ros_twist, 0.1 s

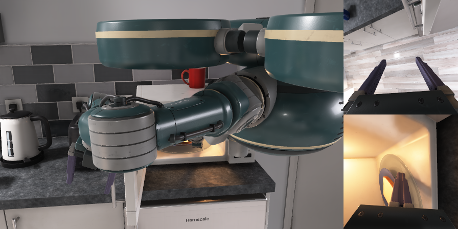R 469 -367 977, 37 -72 -59, -26 53 -81, 0. L 331 305 1124, 44 -8 -89, -73 -61 -31, 80. Camera -242 681 1479, 62 -74 -27, -77 -64 -1

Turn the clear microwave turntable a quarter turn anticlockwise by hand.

right_twist: {linear: {x: -0.001, y: -0.063, z: 0.000}, angular: {x: 0.00, y: -0.06, z: -0.31}}
right_gripper: {position: 0.000}
left_twist: {linear: {x: 0.000, y: 0.000, z: 0.000}, angular: {x: 0.00, y: 0.00, z: 0.00}}
left_gripper: {position: 0.080}
